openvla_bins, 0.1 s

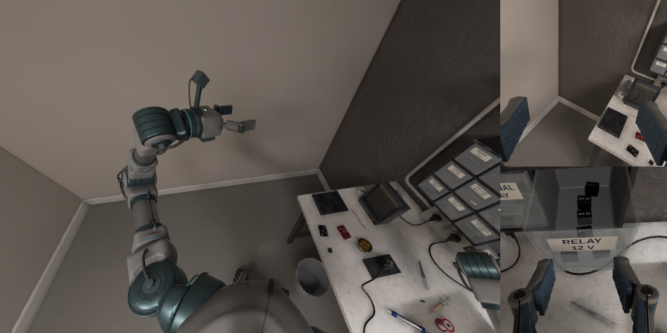R 798 327 574, 80 25 55, 18 77 -62, 56. L -22 -139 461, 77 -28 57, 61 55 -56, 96. Base. Camera 906, 0 -65 -76

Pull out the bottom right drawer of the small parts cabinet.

118 129 127 128 128 128 133 128 128 128 128 128 128 255 128 128 128
